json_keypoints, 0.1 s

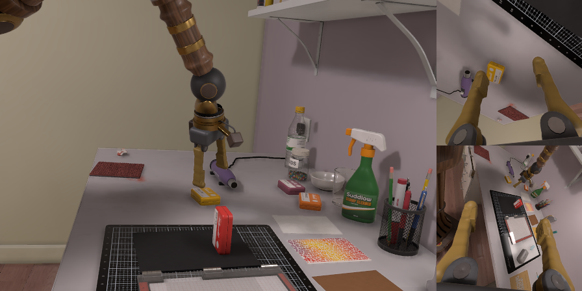R 377 -102 388, -9 91 -40, 89 26 38, 100. L 410 521 118, -8 30 -95, -5 -95 -29, 76. Camera 918 -314 392, -50 84 -21, 85 52 8
{"right": {"points": [387.3, -211.0, 436.1, 323.5, -117.0, 364.7, 430.1, -86.4, 410.6]}, "left": {"points": [419.0, 485.4, 231.9, 407.4, 475.0, 103.6, 412.1, 566.9, 131.8]}}

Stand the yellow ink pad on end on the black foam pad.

{"right": {"points": [387.3, -210.9, 436.1, 323.5, -116.9, 364.6, 430.1, -86.3, 410.5]}, "left": {"points": [418.2, 513.1, 219.4, 382.6, 502.5, 95.5, 402.6, 593.5, 119.3]}}
